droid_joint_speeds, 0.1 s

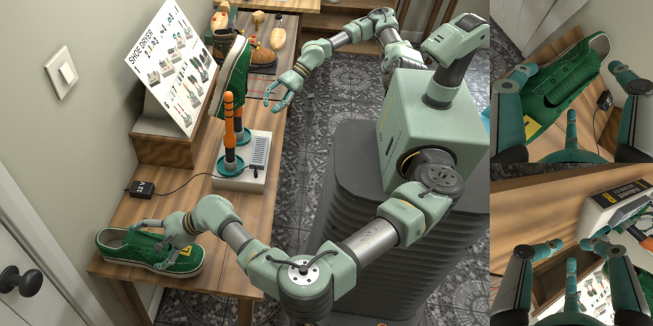R joints 16 89 -32 125 -93 34 140, 430 -316 90, 52 55 -65, 30 60 74, 31, tips 0 -24 147, 20 12 146, -21 12 147. L joints 90 49 -104 97 -151 59 53, 676 294 89, 72 0 -70, 70 0 72, 117, tips 0 70 148, 56 -32 149, -57 -33 149. Torso joints 264. Base. Camera 369 772 951, 10 -67 -73, -99 -15 1

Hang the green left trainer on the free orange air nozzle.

[-0.02, -0.01, -0.02, -0.01, -0.01, -0.02, -0.01, 0.78, 0.000, 0.000, 0.000, 0.000, 0.000, 0.000, 0.000, 0.000, 0.000, -0.15, -0.06, 0.03, -0.14, -0.06, -0.11, 0.04, 0.07, 0.000, 0.000, 0.000, 0.000, 0.000, 0.000, 0.000, 0.000, 0.000, 0.012, 0.000, 0.000, 0.00]
